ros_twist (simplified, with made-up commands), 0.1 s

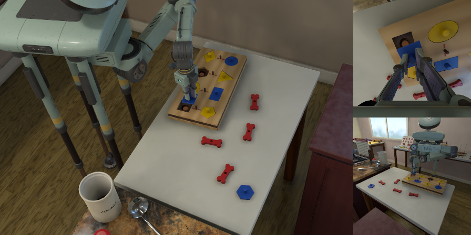R 489 -66 113, 1 0 -100, 47 89 1, 13. Base. Camera 850 -1255 1501, -22 59 -78, 97 22 -10

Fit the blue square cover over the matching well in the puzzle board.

twist: {linear: {x: -0.067, y: -0.020, z: -0.041}, angular: {x: 0.07, y: -0.01, z: -0.10}}
gripper: {position: 0.009}
cmd_vel: {linear: {x: 0.000, y: 0.000}, angular: {z: 0.00}}
